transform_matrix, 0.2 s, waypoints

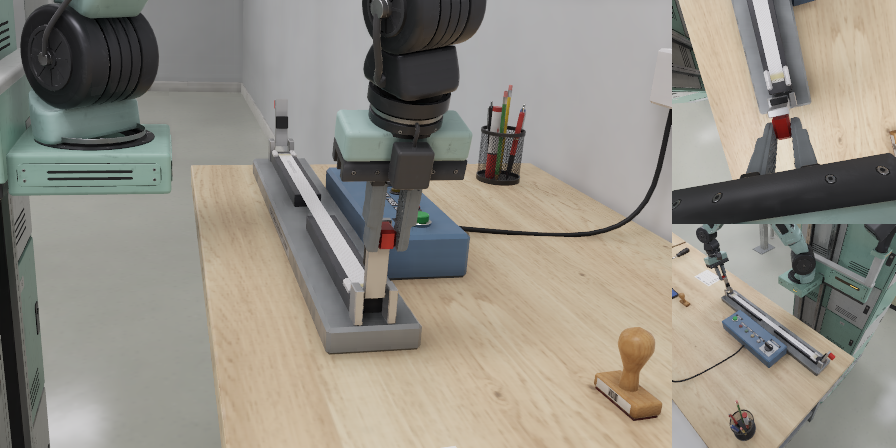R 508 -432 132, 0 25 -97, 100 0 0, 18. Camera 309 -1089 372, 21 92 -32, 98 -21 5
matrix: 0.000 1.000 0.002 0.508 0.967 -0.001 0.253 -0.432 0.253 0.002 -0.967 0.132; gripper: 0.018

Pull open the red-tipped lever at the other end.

matrix: -0.004 1.000 0.003 0.509 0.968 0.003 0.252 -0.442 0.252 0.004 -0.968 0.126; gripper: 0.010
